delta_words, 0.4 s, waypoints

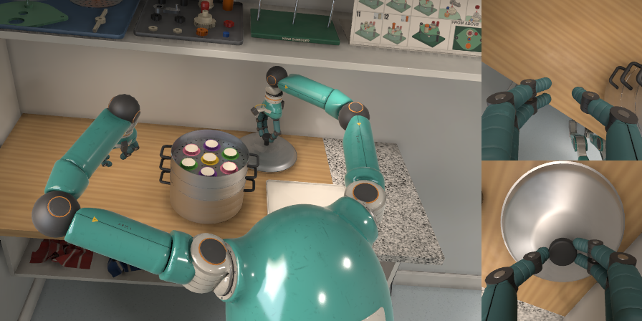R 198 1008 1466, 0 100 0, -53 1 85, 29, tips 0 -24 146, 12 22 148, -12 23 148. L -258 858 1082, -21 91 37, 87 0 49, 26, tips 0 22 146, 12 -21 147, -12 -21 147. Base. Camera 1097, 6 61 79, 100 -10 0

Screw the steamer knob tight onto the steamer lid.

R down 1 cw 19 close 17t500522489i500484493m500483493 L right 0 open 1t500500500i500500500m500500500 B500500500
